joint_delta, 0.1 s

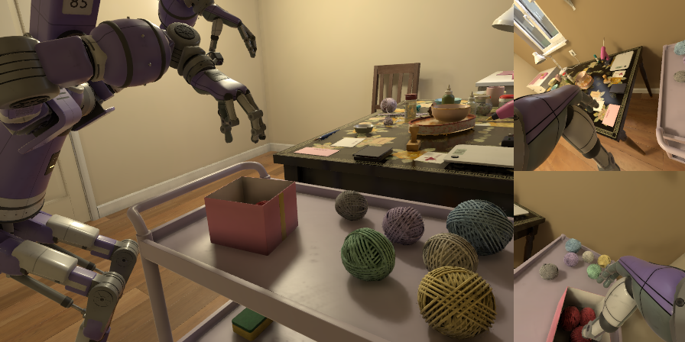R joints -25 117 73 105 59 -92 93, 594 -374 909, 15 -6 -99, 59 -79 13, 76, tips 15 1 125, 24 92 126, 6 92 125, -10 40 66. L joints 153 13 -73 75 74 -100 58, 600 -7 1069, 0 0 -100, -100 0 0, 96, tips 15 12 123, 21 -106 124, 4 -106 125, -13 -107 122. Torso joints 223. Camera 573 -1052 1041, 6 95 -29, 99 -9 -9

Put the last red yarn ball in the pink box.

R526477516557522450507501i500500500m500500500r500500500 L499500500501500500500500
